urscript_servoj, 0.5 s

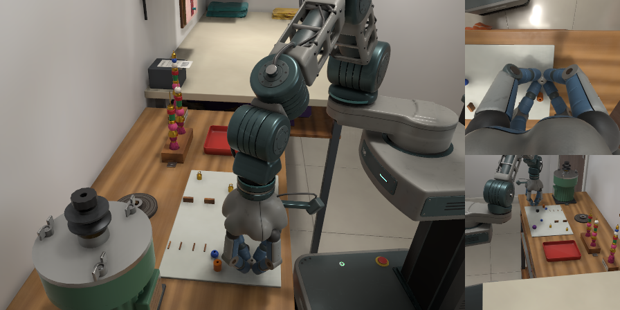R joints 26 -77 41 90 0 49 15, 490 264 44, 0 0 -100, 82 58 0, 13, tips 0 -17 157, 16 0 158, 0 16 158, -16 0 158. Torso joints 521. Base. Camera 571 719 555, -8 -84 -53, -100 9 1
servoj([0.4613, -1.3367, 0.7175, 1.5705, -0.0023, 0.8534, 0.2639])
rq_move(234)
set_thumb([0.000, -0.017, 0.157])
set_index([0.016, 0.000, 0.158])
set_middle([0.000, 0.016, 0.158])
set_ring([-0.016, 0.000, 0.158])
set_torso([0.521])
set_base([0.000, 0.000, 0.0000])

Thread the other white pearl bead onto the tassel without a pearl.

servoj([0.5968, -1.2845, 0.5435, 1.6404, -0.0029, 0.9594, 0.0780])
rq_move(255)
set_thumb([0.000, -0.015, 0.156])
set_index([0.012, 0.000, 0.155])
set_middle([0.000, 0.011, 0.156])
set_ring([-0.011, 0.000, 0.155])
set_base([0.000, 0.000, -0.0003])
